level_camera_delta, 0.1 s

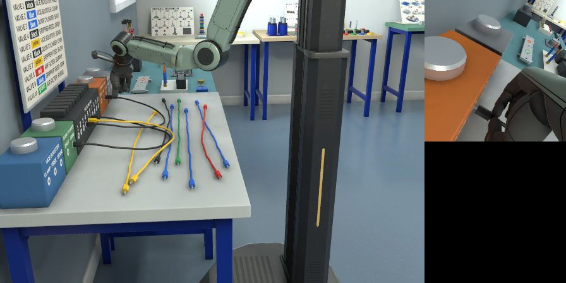R -391 461 1746, -19 98 -8, -6 7 100, 0, tips 22 44 129, 25 65 132, 8 52 89, -13 48 80. Base. Camera 1357, 0 35 94, 100 1 0

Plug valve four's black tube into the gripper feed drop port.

R500500500500500500501t501505497i501495496m500500498r500500498
